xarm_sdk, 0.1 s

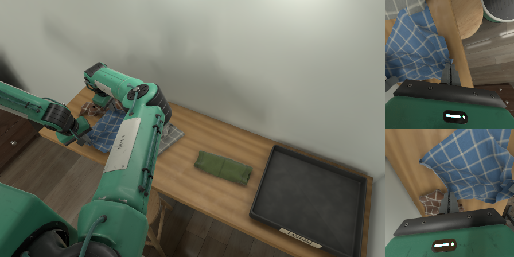R 674 150 92, 14 6 -99, -98 12 -13, 2. L 511 186 57, 24 -4 -97, -76 61 -21, 2. Base. Camera 85 -393 927, 57 18 -80, 31 -95 0
right.set_servo_cartesian([673.9, 149.9, 91.6, -172.5, 4.5, -96.3])
right.set_gripper_position(15)
left.set_servo_cartesian([510.6, 186.1, 57.5, -167.6, 6.3, -127.1])
left.set_gripper_position(18)
base.move(0.0, 0.0, 0.0)

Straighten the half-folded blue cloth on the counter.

right.set_servo_cartesian([689.5, 142.4, 104.8, -169.6, 5.9, -95.9])
right.set_gripper_position(0)
left.set_servo_cartesian([508.6, 182.8, 66.7, -167.5, 6.3, -127.1])
left.set_gripper_position(0)
base.move(0.0, 0.1, 0.0)
